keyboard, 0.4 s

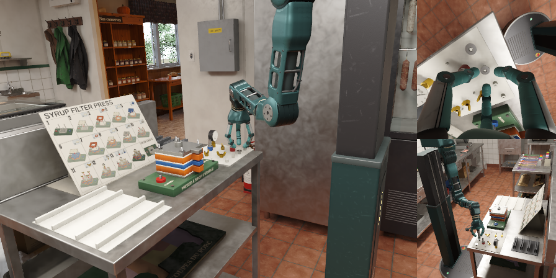R 111 390 1283, 0 100 -1, -2 -1 -100, 33, tips 0 -24 152, 22 13 152, -21 12 152. Base. Camera 435, -1 27 96, 100 4 0

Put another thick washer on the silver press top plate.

> f1 w1
